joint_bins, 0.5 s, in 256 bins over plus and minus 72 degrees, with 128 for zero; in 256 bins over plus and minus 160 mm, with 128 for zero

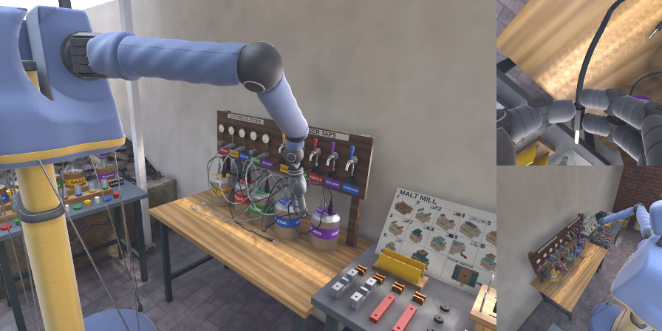R joints 90 67 -122 97 -53 -13 66, 698 -608 262, 16 -10 -98, 61 79 2, 5, tips 0 -16 159, 15 9 161, -15 14 161. Torso joints 939. Base. Camera -212 -1355 845, 61 73 -31, 77 -64 2

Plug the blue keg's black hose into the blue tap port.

147 125 125 116 121 149 64 0 128 128 128 128 128 128 128 128 128 124 128 128 128
